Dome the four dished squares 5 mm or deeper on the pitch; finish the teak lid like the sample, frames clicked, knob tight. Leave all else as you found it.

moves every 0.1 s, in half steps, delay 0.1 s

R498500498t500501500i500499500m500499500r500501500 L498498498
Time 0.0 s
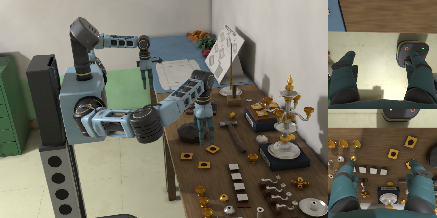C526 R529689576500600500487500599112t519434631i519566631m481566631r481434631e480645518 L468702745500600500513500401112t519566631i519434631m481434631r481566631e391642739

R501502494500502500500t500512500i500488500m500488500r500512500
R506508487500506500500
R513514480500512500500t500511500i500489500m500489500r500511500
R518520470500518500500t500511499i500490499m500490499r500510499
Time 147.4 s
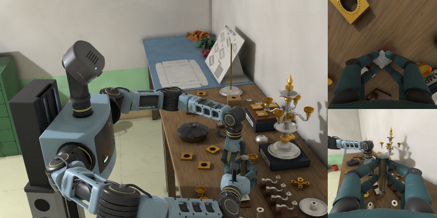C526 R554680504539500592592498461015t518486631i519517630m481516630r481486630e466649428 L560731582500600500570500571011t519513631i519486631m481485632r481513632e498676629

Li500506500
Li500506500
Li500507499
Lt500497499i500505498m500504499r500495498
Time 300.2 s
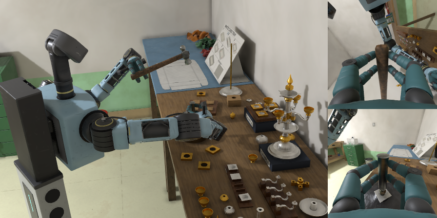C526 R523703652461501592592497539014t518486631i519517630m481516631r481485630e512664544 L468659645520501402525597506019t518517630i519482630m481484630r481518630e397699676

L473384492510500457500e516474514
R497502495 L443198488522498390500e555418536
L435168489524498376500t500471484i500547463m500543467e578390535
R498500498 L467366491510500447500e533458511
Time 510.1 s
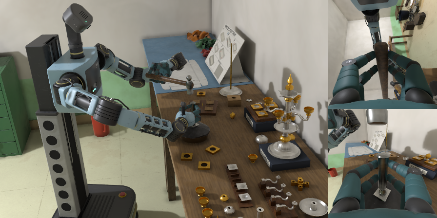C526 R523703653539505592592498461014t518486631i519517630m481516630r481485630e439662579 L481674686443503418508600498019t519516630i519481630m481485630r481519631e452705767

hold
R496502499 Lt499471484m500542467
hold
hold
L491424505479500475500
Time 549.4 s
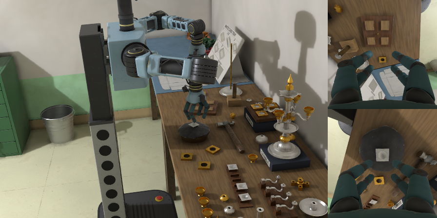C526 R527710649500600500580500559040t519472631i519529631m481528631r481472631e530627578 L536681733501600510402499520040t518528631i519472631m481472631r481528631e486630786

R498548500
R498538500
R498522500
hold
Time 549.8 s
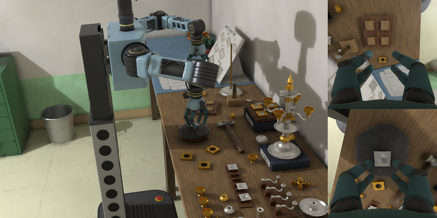C526 R527718649500600500580500559040t519472631i519529631m481528631r481472631e531631580 L536681733501600510402499520040t518528631i519472631m481472631r481528631e486630786

R496502497498500500500
hold
hold
hold
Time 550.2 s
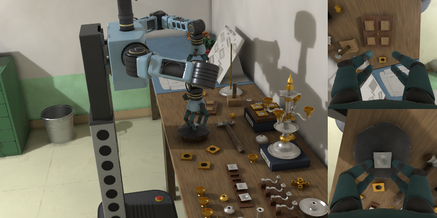C526 R527719649500600499580500559040t519472631i519529631m481528631r481472631e531632580 L536681733501600510402499520040t518528631i519472631m481472631r481528631e486630786

Rt500512500i500489500m500488500r500511500
hold
Rt500512500i500489500m500488500r500511500
Rt500502499i500497499m500499499r500501500
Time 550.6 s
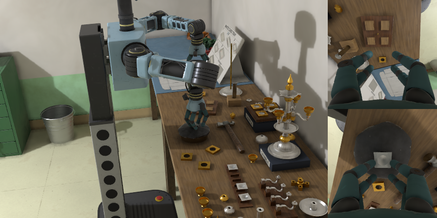C526 R527719649500600499580500559028t519479632i519524632m481519631r481481631e531632580 L536681733501600510402499520040t518528631i519472631m481472631r481528631e486630786

Rt500505497i500491497m500496497r500503498
R500502500t500507497i500489497m500494497r500505498
Rt500510497i500487496m500491497r500509497
Ri500489497m500492498r500509497
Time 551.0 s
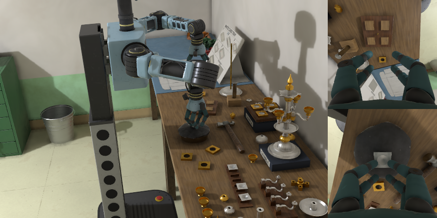C526 R527719649500600499580500559018t519484630i519518630m481514629r481485629e531631580 L536681733501600510402499520040t518528631i519472631m481472631r481528631e486630786

Rt500508498i500489497m500493498r500507498
Rt500509497i500488496m500495498r500505498
Ri500486495m500495498r500504498
hold
R498498500500502500500 L500498498498500500500
R500474500 L503500496486498500500
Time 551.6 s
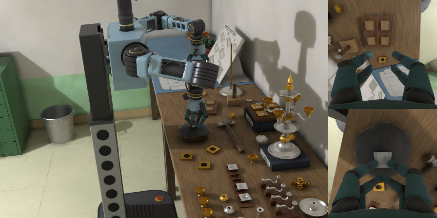C526 R527719649500600500580500559018t519484630i519518630m481506627r481493627e531631580 L536681733501600510402499520040t518528631i519472631m481472631r481528631e486630786

R501444504503506505500 L505504495472496500500
R508422517509518520500 L507508493453492501500
R515418534515534536500 L509510491439490501500
R522434548521546551500e495496489 L514512488429488502500
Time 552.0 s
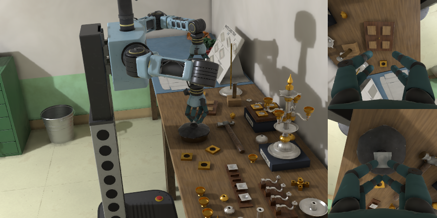C526 R528712650497600501583502556017t519484630i519518630m481506627r481493627e530628578 L537682732501600496402501518040t518528631i519472631m481472631r481528631e482631788

R527452554524554558500e498514498 L516514488425488501500
R526466556528558561500e498528500 L518516486425488501500
R527472554528558561500 L516516486425488501500
R525474554528558561500 L516516486425488501500
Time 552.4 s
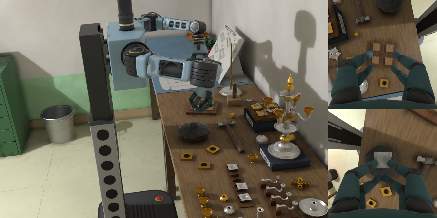C526 R531703659469593519591524532017t519484630i519518630m481506627r481493627e530629577 L539684729500590456401505510040t518528631i519472631m481472631r481528631e473633791

R525476554528558561500 L516516486425486501500
R523476554528558561500 L516516486425486499500
R523478554528558561500 L516518486425486499500
R523478554526558560500 L516518486425486499500
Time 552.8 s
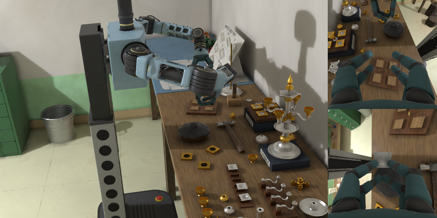C526 R535698669449573546584553508017t519484630i519518630m481506627r481493627e529637578 L542687726504563422400506500040t518528631i519472631m481472631r481528631e468638792

R521478553526556560500 L517518482425486501500
R519478553526558560500 L516518472427488502500e519582468
R519478553528558561500 L516518460431488500500e518596458
R517478553528558561500 L514512443447490501500e512588457
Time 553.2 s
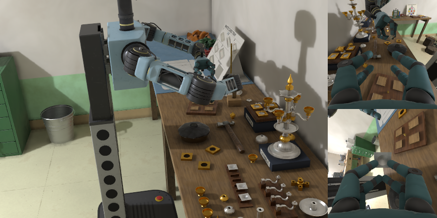C526 R539693679448545572560579493017t519484630i519518630m481506627r481493627e527646578 L545689722510525404400503491040t518528631i519472631m481472631r481528631e470647789

R517478553528558561500 L511508437467494501500e508570461
R515478553526558558500 L507502452484496500500
R513478550524554556500 L502500474
R510482544522546548500
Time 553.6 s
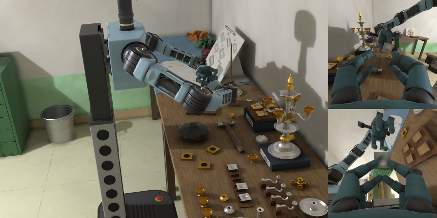C526 R543689689465517592526596493017t519484630i519518630m481506627r481493627e522655577 L548690713514501401401500486040t518528631i519472631m481472631r481528631e471660782

R507486535517536537500 L498498498500500500500
R503490521511522522500
R499494510 L498498498
hold
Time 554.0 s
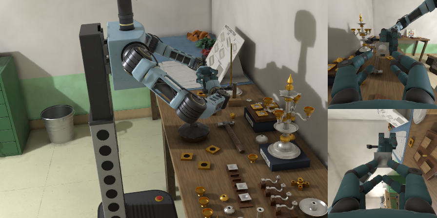C526 R545686695485501599501600499017t519484630i519518630m481506627r481493627e517663577 L548690712514500401401500486040t518528631i519472631m481472631r481528631e471661782

hold
R496498499500500500500
hold
hold
Le499508496
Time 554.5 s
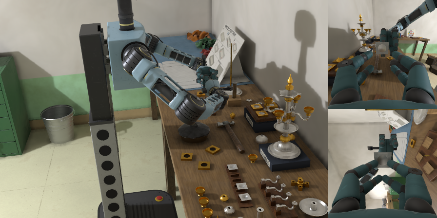C526 R545686696486500599500600500017t519484630i519518630m481506627r481493627e517664577 L548690712514500401401500486040t518528631i519472631m481472631r481528631e471661782

Le492522489
Le486534482
Le483542475
Le484544471
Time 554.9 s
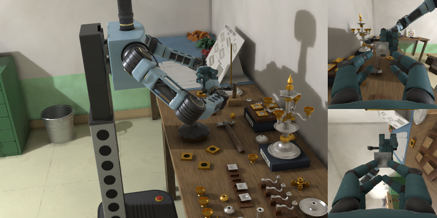C526 R545686696486500599500600500017t519484630i519518630m481506627r481493627e517664577 L548690712514500401401500486040t518528631i519472631m481472631r481528631e470663781

Le487536476
R498500498
hold
hold
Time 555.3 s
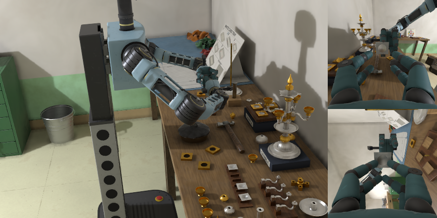C526 R545686696486500599500600500017t519484630i519518630m481506627r481493627e517664577 L548690712514500401401500486040t518528631i519472631m481472631r481528631e467669777

hold
L500500486
L504500472502500500500
L506502458
L506500454
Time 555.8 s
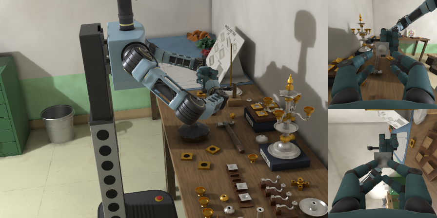C526 R545686696486500599500600500017t519484630i519518630m481506627r481493627e517664577 L548690711514500401401500486040t518528631i519472631m481472631r481528631e468670776

L504502458502500498500
L501498464
hold
L499498490500500500500
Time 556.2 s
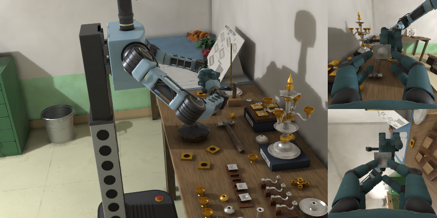C526 R545686696486500599500600500017t519484630i519518630m481506627r481493627e517664577 L550691704514501401401501486040t518528631i519472631m481472631r481528631e469672774

L499500496
hold
hold
hold
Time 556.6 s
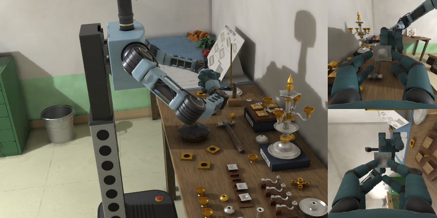C526 R545686696486500599500600500017t519484630i519518630m481506627r481493627e517664577 L550691702514501401401500486040t518528631i519472631m481472631r481528631e470672774

L498498500t500488500i500512500m500511500r500489500
hold
Lt500488499i500512499m500511500r500489500
Lt500498498i500504498m500501499r500499499
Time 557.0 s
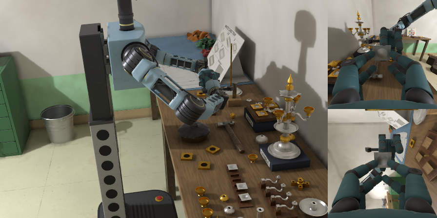C526 R545686695486500599500600500017t519484630i519518630m481506627r481493627e517664577 L550691702514501401401500486028t518521632i519477632m481480631r481520631e469672774

Lt500491497i500512496m500508497r500492497
Lt500492498i500511497m500509497r500491497
Lt500492498i500511497m500510497r500490497
Lt500492498i500513496m500507498r500493498
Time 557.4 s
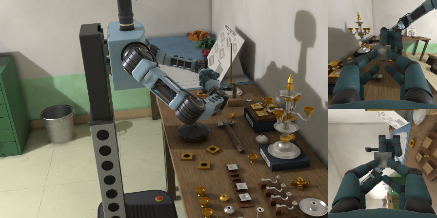C526 R545686695486500599500600500017t519484630i519518630m481506627r481493627e516664577 L550691703514501401401500486018t518516630i519482631m481488628r481512629e469672774

Lt500491497i500514495m500505498r500495498
Li500515495m500504499r500496499
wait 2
Rt500506498i500489496m500499500r500501500
Rt500499500i500497499m500508502r500493502
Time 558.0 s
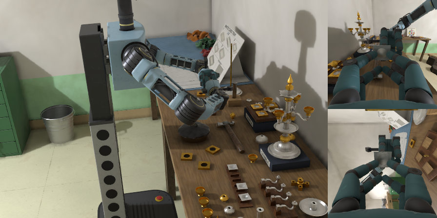C526 R545686695487500599500600500015t519486630i519517630m481506627r481493627e516664577 L550691703514501401401500486017t518516630i519482631m481493627r481507627e469672774

Rt500491501i500506501m500517504r500484504
Rt500489501i500509501m500519504r500482504
Rt500489501i500510501
Rt500492501i500510501
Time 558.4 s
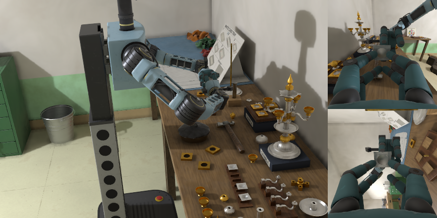C526 R545686695486500599500600500027t519477630i519521630m481521631r481479631e516664577 L550691703514501401401500486017t518516630i519482631m481493627r481507627e469672774

Rt500497501i500508501
Rt500500501i500504501
Rt500501500i500499500
Rt500501500i500498500
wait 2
R500498472500502502500t500497500i500502500m500503500r500497500e497486481 L497506520510508501500
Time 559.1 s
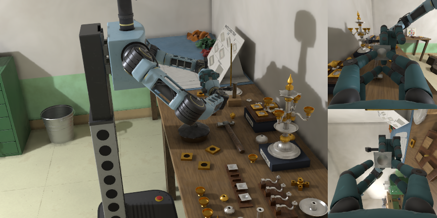C526 R545686696486500599500600500037t519473631i519527631m481526631r481474631e517664577 L550691702514501401401500486017t518516631i519482631m481493627r481507627e469672774

R504500440497504504500 L494514540522518503500
R510508398488510510500t500498500 L496524544536530505500
R512516370481516518500 L497530534548536505500
R513524354472526526500 L501534522556538506500
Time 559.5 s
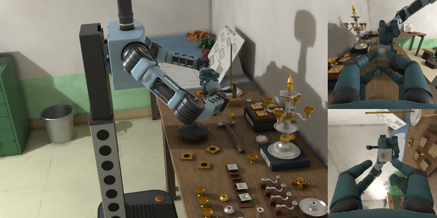C526 R546686688489502599498600498041t519471631i519529631m481528631r481472631e514660571 L549693707506511401400500494017t518516631i519482631m481493627r481507627e473669775

R511530348465532533500 L502536516562538505500
R511534348460536539500 L502538516566534503500
R513534348460538541500 L500538516569530500500
R513536348460540541500 L500538516571524496500
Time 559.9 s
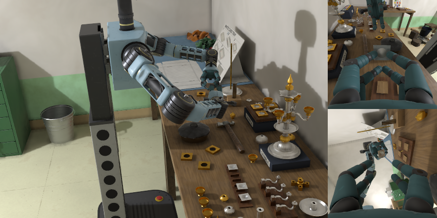C526 R549692663504520598479596482042t519471631i519529631m481529631r481471631e504648554 L549700711484542411401495516017t518516631i519482631m481493627r481507627e484663774

R513536348458540540500 L500536516572520492500
R513536350458540540500 L498536514572514488500
R515536351458540540500 L498536514571510484500
R515536351458540540500 L496538514570506480500
